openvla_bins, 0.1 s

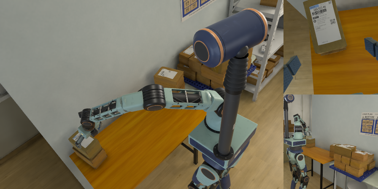R -304 249 1288, -18 50 85, 62 -61 50, 138. Base. Camera 2027, -16 -71 -68

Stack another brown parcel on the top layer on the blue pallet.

123 128 133 129 127 129 225 128 128 128
